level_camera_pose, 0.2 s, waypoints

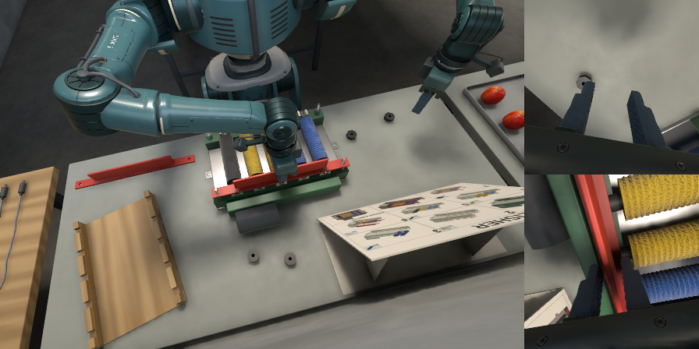R 11 568 300, 1 100 0, -22 1 97, 22. L 387 525 472, 0 100 0, -60 0 -80, 38. Base. Camera 1491, -6 89 46, 100 7 0
R503642325501600500478501597022 L597631368500600500440500420038 B500500500

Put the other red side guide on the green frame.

R500635325500600500477500597030 B500499500
